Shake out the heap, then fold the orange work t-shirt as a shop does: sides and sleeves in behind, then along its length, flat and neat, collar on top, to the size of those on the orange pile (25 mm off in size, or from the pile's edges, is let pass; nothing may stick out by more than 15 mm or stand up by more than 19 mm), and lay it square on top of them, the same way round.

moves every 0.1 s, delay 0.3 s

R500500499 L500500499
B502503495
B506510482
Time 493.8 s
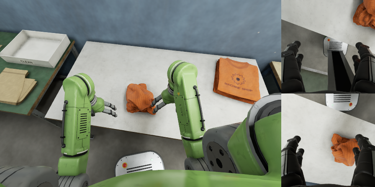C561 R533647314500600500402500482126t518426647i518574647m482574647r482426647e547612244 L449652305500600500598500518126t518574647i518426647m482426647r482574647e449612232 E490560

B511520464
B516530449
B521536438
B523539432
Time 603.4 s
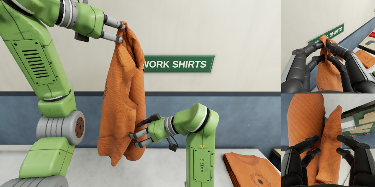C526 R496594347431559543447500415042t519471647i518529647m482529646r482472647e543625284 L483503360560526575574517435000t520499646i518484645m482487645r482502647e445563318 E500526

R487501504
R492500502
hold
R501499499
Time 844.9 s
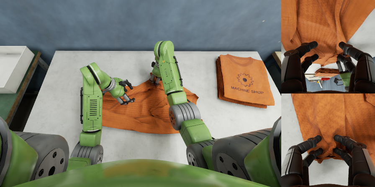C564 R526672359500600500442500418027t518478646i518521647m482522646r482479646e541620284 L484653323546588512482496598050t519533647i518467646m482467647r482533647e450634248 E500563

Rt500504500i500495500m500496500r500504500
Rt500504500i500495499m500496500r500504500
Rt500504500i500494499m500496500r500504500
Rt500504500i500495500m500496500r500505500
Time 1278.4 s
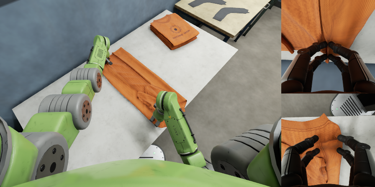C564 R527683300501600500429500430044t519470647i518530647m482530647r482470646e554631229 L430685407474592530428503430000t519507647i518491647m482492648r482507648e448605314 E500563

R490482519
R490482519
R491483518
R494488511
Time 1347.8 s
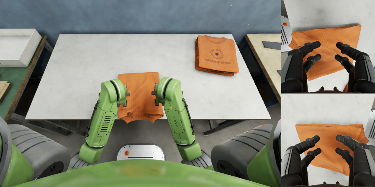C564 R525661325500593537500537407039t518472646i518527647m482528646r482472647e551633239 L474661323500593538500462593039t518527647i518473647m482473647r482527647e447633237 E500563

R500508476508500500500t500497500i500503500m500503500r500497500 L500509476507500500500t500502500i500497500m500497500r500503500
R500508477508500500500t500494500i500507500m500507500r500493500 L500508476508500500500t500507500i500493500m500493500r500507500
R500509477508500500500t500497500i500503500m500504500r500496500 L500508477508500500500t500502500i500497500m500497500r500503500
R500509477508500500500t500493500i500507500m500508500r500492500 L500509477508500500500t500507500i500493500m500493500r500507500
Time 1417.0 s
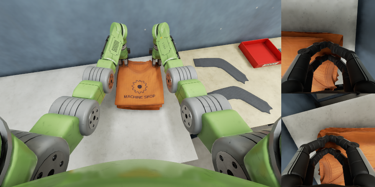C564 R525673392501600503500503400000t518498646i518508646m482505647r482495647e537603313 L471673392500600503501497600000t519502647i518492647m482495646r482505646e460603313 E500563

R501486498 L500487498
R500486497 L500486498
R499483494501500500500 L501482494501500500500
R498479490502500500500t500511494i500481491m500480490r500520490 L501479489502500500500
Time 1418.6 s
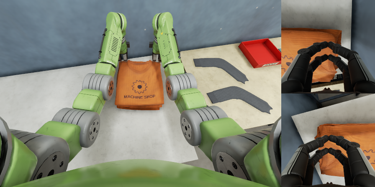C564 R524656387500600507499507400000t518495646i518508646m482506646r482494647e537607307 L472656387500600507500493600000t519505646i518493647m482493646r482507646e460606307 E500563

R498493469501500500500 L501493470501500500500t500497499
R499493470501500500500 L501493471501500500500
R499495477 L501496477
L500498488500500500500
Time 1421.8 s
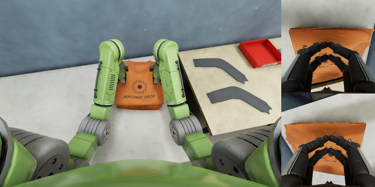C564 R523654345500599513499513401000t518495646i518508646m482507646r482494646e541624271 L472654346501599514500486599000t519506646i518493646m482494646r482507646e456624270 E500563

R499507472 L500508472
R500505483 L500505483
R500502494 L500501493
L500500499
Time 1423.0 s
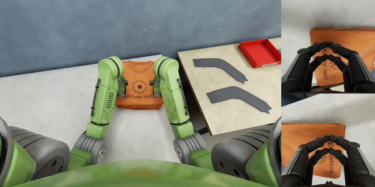C564 R523659330500599512499512401000t518495646i518508646m482507646r482494646e545628256 L473659331501599513500487599000t519506646i518493646m482494646r482507646e453629255 E500563

R497511502494500500500 L504511502494500500500t500498499
R498511501496500500500 L503510501495500500500
R499510500498500500500 L501510500
R500510499 L500510499
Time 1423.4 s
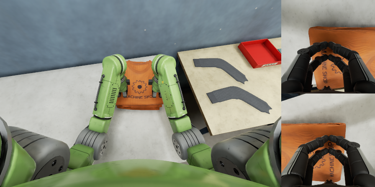C564 R522664331500600503499503400000t518495646i518508646m482507646r482494646e543627260 L474664332500600503500497600000t519506646i518493646m482494646r482507646e455628259 E500563

R500509499 L500509499
R500509499t500504499i500496499m500496499r500505499 L500509499
R500509499t500510496i500488495m500488495r500513495 L500509499t500489496i500512495m500512495r500488495
R500510499t500515493i500480490m500479490r500521489 L500509499t500483492i500520489m500520489r500480489
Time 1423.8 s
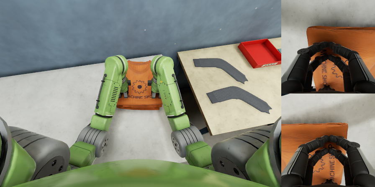C564 R521668332500600499499499400000t518495646i518508646m482507646r482494646e543628262 L475668332500600500500500600000t519506646i518493646m482494646r482507646e455629262 E500563

R500509499t500516492i500478488m500477488r500523487 L501509499t500482491i500522487m500521488r500479488
R500507499 L500507499t500483492
Li500523488
Ri500477488m500477488 L500501499
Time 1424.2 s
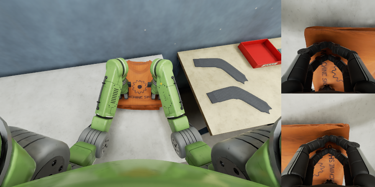C564 R521672332500600500499500400000t518498646i518508646m482505646r482495646e543631261 L475672332500600500500500600000t519503646i518493646m482495645r482505645e455631261 E500563

Rr500523487
R500496498 L500496498i500524487
R500489498r500524487 L500489497t500483491i500525487
R500483497 L500484497
R500480497 L500482497
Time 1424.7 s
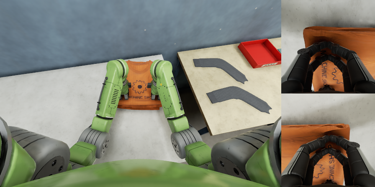C564 R521674332500600500499500400000t518498646i518508646m482505646r482495646e543631261 L475674332500600500500500600000t519503646i518493647m482495645r482505645e455632261 E500563

R500484494m500476487r500524487 L500486494m500521489r500479489
R500492489 L500492489
R500499485 L500498485
R500500485t500514492 L500500484t500486492
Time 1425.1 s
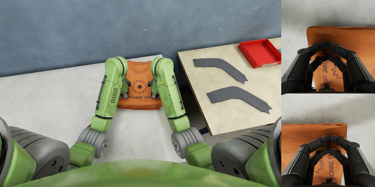C564 R521668331500600500499500400000t518498646i518508646m482505646r482495646e543629261 L475668331500600500500500600000t519502646i518492647m482495645r482505645e455629261 E500563

R500500485 L500501484
R500501485 L500501484i500524487m500520489r500480489
R500503488t500511494i500481491m500481490r500520490 L500503487t500493495i500515493m500511494r500489494
R500506493t500503498i500492497m500491496r500510496 L500506493t500500499i500505498m500502499r500498499
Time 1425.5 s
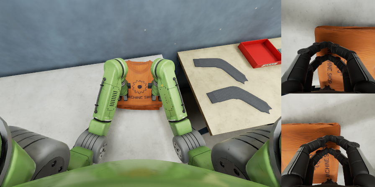C564 R521666326500600500499500400000t518498646i518508646m482505646r482495646e544628257 L475666326500600500501500600000t519502646i518492647m482495646r482505646e454629257 E500563

R500509497t500500499i500496499m500496498r500505498 L500508498m500501499r500499499
R500510499i500497499r500505498 L500509499i500504498
R500509499t500505498i500493497m500491496r500509496 L500509499
R500509499t500512494i500484492m500482491r500518490 L500509498t500490496i500512494m500510495r500489495
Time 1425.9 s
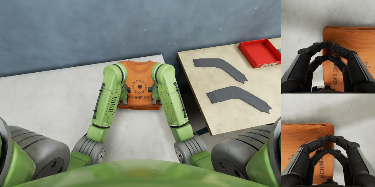C564 R521667322500600500499500400000t518497646i518508646m482505646r482494647e545629253 L475668322500600500500500600000t519504646i518493647m482494646r482506646e453630252 E500563

R500509498t500516492i500478488m500476487r500524486 L500508498t500484492i500521489m500519490r500481490
R500509498 L500508498t500483491i500523487m500520489r500480489
R500507499t500515492 L500507499
R500504499 Lr500480489
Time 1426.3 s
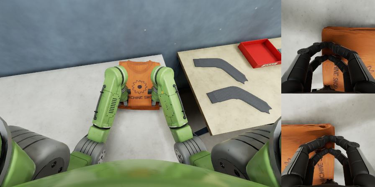C564 R521672322500600500499500400000t518497646i518508646m482506646r482495647e546632252 L475672321500600500500500600000t519504646i518493646m482494645r482506645e453632251 E500563

Ri500477488m500476487r500524487 Lt500483491m500520489
hold
Li500524487m500521489r500479489
hold
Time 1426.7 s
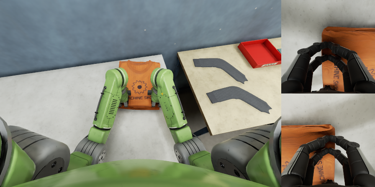C564 R521674322500600500499500400000t518498645i518508646m482505646r482495646e546633252 L475674322500600500500500600000t519503646i518493646m482495645r482505645e452633251 E500563

hold
Lt500483492i500524488
R500499499 L500498499
R500494499 L500493499
R500489499 L499489499t500483491
R500486499 L499487499
R500486499 L500486499i500525486
R500486499 L501486498
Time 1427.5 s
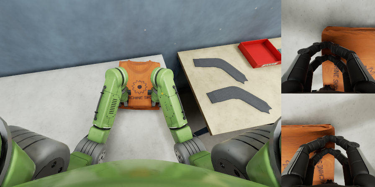C564 R521673322500600500499500400000t518498645i518508646m482505646r482495647e546632252 L475672321500600500500500600000t519502647i518492647m482495645r482505645e453633251 E500563

R500485499501500500500 L500485499501500500500
R501483499503500500500t500515492 L498482500503500500500
R501481500504500500500 L496481501504500500500
R501480500505500500500t500514493 L496480501505500500500t500486491
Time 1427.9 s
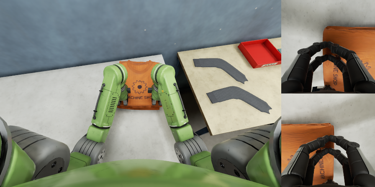C564 R521667322500600500499500400000t518498645i518508646m482505646r482495647e545630253 L475667321501600500500500600000t519502646i518492647m482495645r482505645e453630252 E500563

R501484500 L497484501504500500500
R500492499 Lt500489493i500521489m500517491r500483491
Rt500508496i500486494m500485493r500515493 Lt500496497i500510495m500506497r500493497
Rt500501499i500496499m500495498r500505498 Lt500499499i500505498m500502499r500498499
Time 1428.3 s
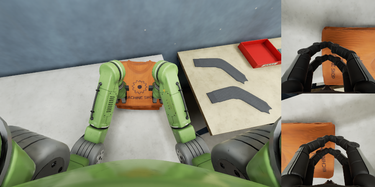C564 R522659322500600506499506400000t518498646i518508646m482505646r482495647e546627252 L474659322501600506500494600000t519503646i518493647m482495645r482505645e452627251 E500563

Ri500497499m500495498 Lt500499499i500504498m500502499r500499499
Rt500501498m500495497r500505497 Lm500502499
R500499499501500500500m500495497r500505497
Rt500502499 L500500499r500497499
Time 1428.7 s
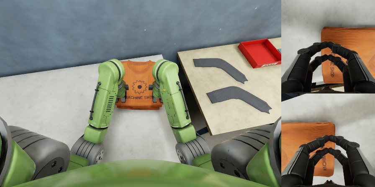C564 R522658322500600506499506400000t518496646i518508646m482506647r482494647e546626252 L473658322501600507500493600000t519505646i518493646m482494646r482506646e452627251 E500563

hold
Rm500496498r500505498 Lm500503499
hold
hold
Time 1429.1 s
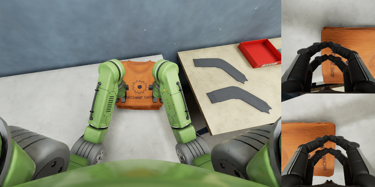C564 R522658322500600507499507400000t518495646i518508646m482506646r482494646e546626252 L473658322501600507500493600000t519505646i518493646m482493646r482507646e452627251 E500563

R502497494502500500500t500501499m500497498r500503498 L498497494503500500500t500499499i500503499m500502499r500498499
R503495490504500500500t500498499i500500499m500500499r500499499 L497495490505500500500t500502499i500499499m500499500r500501500
R503494488505500500500t500491500i500506500m500508500r500492500 L497494488505500500500t500509500i500493500m500493501r500507501
R503494488506500500500t500494501i500504501m500506501e506501483 L497494489505500500500t500507501i500494501m500495501r500505501e495500483
R503493490506500499500t500491501i500508501m500510501r500490501e507499482 L496494490505500500500t500509501i500491501m500491501r500509501e494499482
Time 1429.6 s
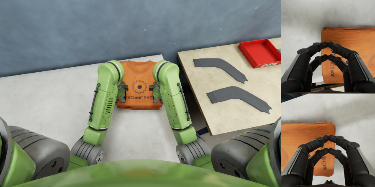C564 R522658321500600509499509400000t518495646i518508646m482507646r482494646e546626250 L473658321501600509500491600000t519506646i518493646m482493646r482507646e452627249 E500563

R503494490505500499500t500495501i500505501m500505501r500494501e507499483 L496494490506500500500t500504500i500495500m500495500r500505500e494500482
R503494490505500500500t500493500i500507500m500507500r500493500e507501484 L497494490506500500500t500506500i500493500m500493500r500507500e494501483
R503494490505500500500t500497500i500503500m500503500r500497500 L496494489505500500500t500503500i500497500m500497500r500503500
R503494489505500500500t500495500i500505500m500505500r500495500 L496494489505500500500t500505500i500495500m500494500r500505500
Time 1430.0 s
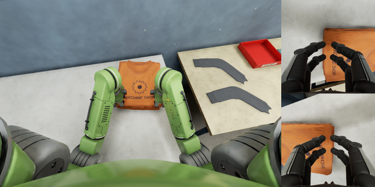C564 R523655317501599517499517401013t518485647i518514647m482515647r482485647e549628244 L471656318501599517500483599015t519516647i518485647m482486647r482515647e450628243 E500563

R504494489505500500500t500497500m500503500r500497500 L496494489505500500500t500503500i500497500m500496500
R504494489506500500500t500495500i500506500m500505500r500495500 L497494490505500500500t500505500i500495500m500494500r500506500
R503494490506500500500t500498500i500503500m500503500r500498500 L497494490505500500500t500502500i500497500m500497500r500503500
R503494490505500500500t500495500i500505500m500505500r500495500 L497494490505500500500t500505500i500495500m500495500r500505500
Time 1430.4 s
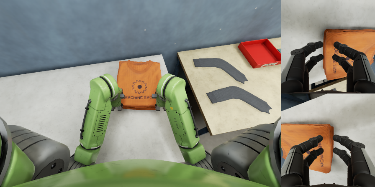C564 R525652313501597524499524403024t518479647i518520647m482520647r482479647e552628237 L470653314501597525500475597025t519521647i518480647m482480647r482520647e447628235 E500563

R503494490505500500500t500498500i500502500m500502500r500498500 L496494490505500500500t500502500i500497500m500497500r500503500
R503494490505500500500t500494500i500506500m500506500r500494500 L496495490506500500500t500505500i500494500m500494500r500506500
R503495490505500500500t500496500 L497495490505500500500i500496500m500496500
R502497494 L498496493503500500500
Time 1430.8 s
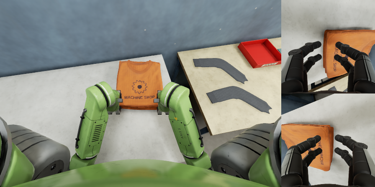C564 R526650310501595532499532405034t518475647i518525647m482525647r482475647e555629231 L468650310501595532500468595035t519526647i518475647m482475647r482525647e444629229 E500563

hold
R500500500
hold
hold
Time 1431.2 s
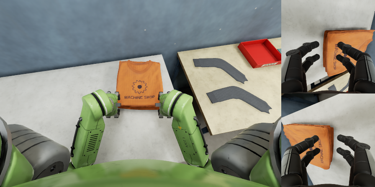C563 R527648307500593537499537407043t518470647i518530647m482530647r482470647e559629226 L467648307501593538500462593043t519530647i518470647m482470647r482530647e441629223 E500563

L500500500
R500500500 L500500500
R500501501 L500500501
hold
hold
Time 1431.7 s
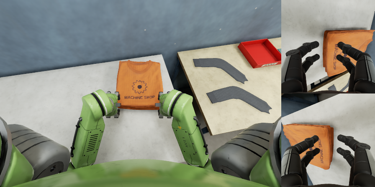C564 R527648307500593537499537407044t518470647i518530647m482530647r482470647e559629225 L467648307501593537500463593043t519530647i518470647m482470647r482530647e441629223 E500563

hold
R500504508497500500500t500495500i500505500m500505500r500495500
R499509516493500500500t500494500
R499511521491500500500
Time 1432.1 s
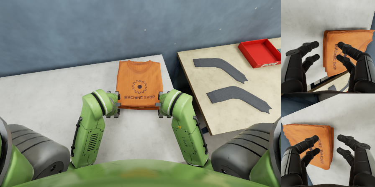C564 R527648307500593537499537407044t518470647i518530647m482530647r482470647e559629226 L467648307501593537500463593043t519530647i518470647m482470647r482530647e441630223 E500563

R499511522492500500500
R500511522492500500500
R500511521492500500500
R500511520492500500500 L500500499
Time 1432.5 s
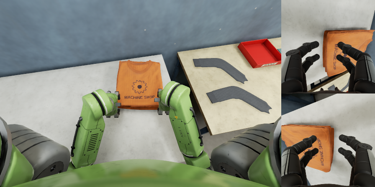C564 R527651312500596529499529404053t518465647i518534647m482534647r482466647e554629233 L467648308501593538500462593043t519530647i518470647m482470647r482530647e441630223 E500563

R500511520492500500500
R500511521492500500500
R499512520492500500500
R499513516493500500500e495494522
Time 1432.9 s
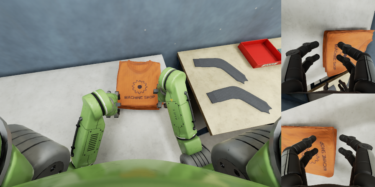C564 R527657321501599517499517401054t518464647i518535647m482535647r482465647e549628244 L467648307501593537500463593043t519530647i518470647m482470647r482530647e441630223 E500563

R500514511495500500500e497496515
R501515509496500500500e498500511
R501515507497500500500e498503511
R500511504498500501500e499503507
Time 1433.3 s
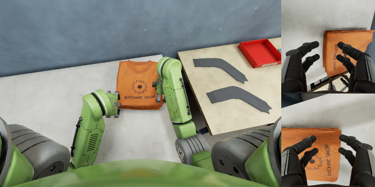C564 R527662329501600505499505400054t518464647i518535647m482535647r482465647e545626256 L467649307501593537500463593043t519530647i518470647m482470647r482530647e441630222 E500563

R499509501
R499507500
R498507499
R499507499
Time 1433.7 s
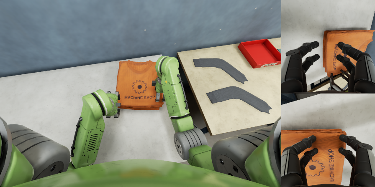C564 R527668332500600499499499400054t518464647i518535647m482535647r482465647e545626260 L467649307501593537500463593043t519530647i518470647m482470647r482530647e441630223 E500563

R499507499
R499507499
R499506499
R499504499
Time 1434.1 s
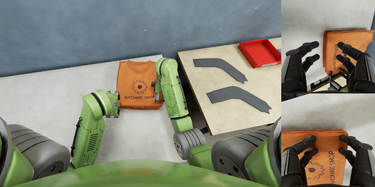C564 R526671332500600500499500400054t518464647i518535647m482535647r482465647e545627260 L467649307501593537500463593043t519530647i518470647m482470647r482530647e441630223 E500563

R500502499i500501500
Rm500501500r500499500
hold
Ri500502500
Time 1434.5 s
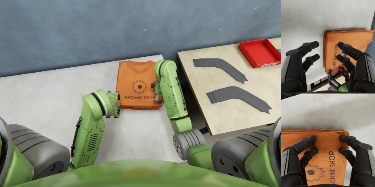C564 R526674332500600500499500400054t518465647i518535647m482535647r482465647e545628260 L467649307501593537500463593043t519530647i518470647m482470647r482530647e441630223 E500563

R500500499
R500495500
R501488500i500501500m500502500
R501484500
R501485501m500501500
R501490508m500499500
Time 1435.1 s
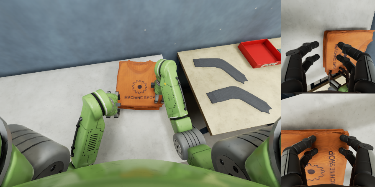C564 R526672332500600500499500400055t518465647i518536647m482535647r482465647e545628260 L467649307501593537500463593043t519530647i518470647m482470647r482530647e441630223 E500563

R502496515i500499500m500499500
R502499519
R502500518
R501502511
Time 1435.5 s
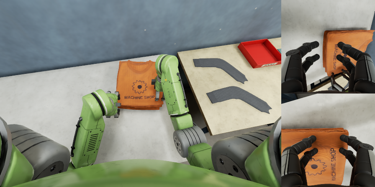C564 R526667335500600500499500400056t518464647i518536647m482536647r482465647e544626262 L467649307501593537500463593043t519530647i518470647m482470647r482530647e441630223 E500563

R500505504
R499508499
R498507498
R499507499
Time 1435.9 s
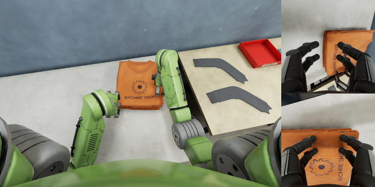C564 R527668340500600499499499400055t518464647i518535647m482536647r482464647e543625268 L467649307501593537500463593043t519530647i518470647m482470647r482530647e441630222 E500563

R499507500
R499508499
R499508499
hold
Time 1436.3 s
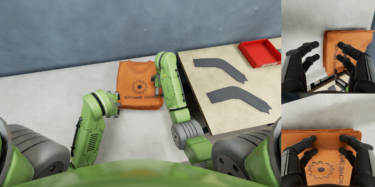C564 R526671341500600500499500400055t518464647i518535647m482536647r482464647e543626268 L467649307501593537500463593043t519530647i518470647m482470647r482530647e441630223 E500563

hold
Ri500501500
R500501499
hold
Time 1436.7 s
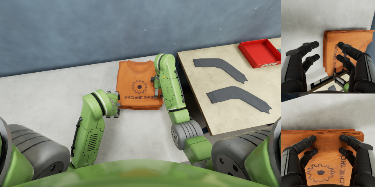C564 R526674341500600500499500400054t518465647i518535647m482536647r482464647e543627268 L467649307501593537500463593043t519530647i518470647m482470647r482530647e441630223 E500563

R500499499
R500493499
R501487499
R501483499
R501482498
R500482495501500500500
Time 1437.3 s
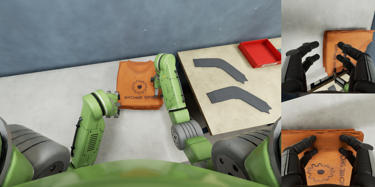C564 R526673341500600500499500400055t518465647i518535646m482536647r482464647e543627268 L467649307501593537500463593043t519530647i518470647m482470647r482530647e441630223 E500563

R500482491502500499500
R499482489503500500500
R499482489503500500500
R499483489503500500500
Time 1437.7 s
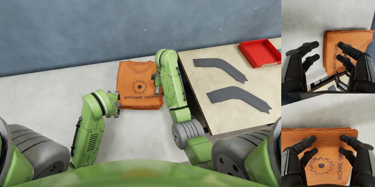C564 R526666340500600500499500400055t518464647i518536646m482536647r482464647e543624268 L467649307501593537500463593043t519530647i518470647m482470647r482530647e441630222 E500563

R499484489503500500500e502490487 Le500501500
R500490493
R500496497
hold
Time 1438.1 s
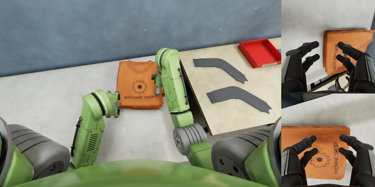C564 R526659336500600505499505400055t518464647i518536646m482536647r482464647e544622263 L467649307501593537500463593043t519530647i518470647m482470647r482530647e441630223 E500563

hold
R501497489504500500500t500497500i500503500m500503500r500497500 Le501505503
R501494477507500500500t500493500i500507500m500507500r500493500
R502492470509500500500i500507500m500507500r500493500
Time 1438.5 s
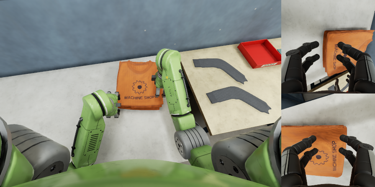C564 R525657335500600507499507400055t518464647i518536646m482536647r482464647e544621261 L467649307501593538500462593043t519530647i518470647m482470647r482530647e441631223 E500563

R502491471509500500500t500496500
R502493472508500500500
R502494473508500499500
R502494473508500499500
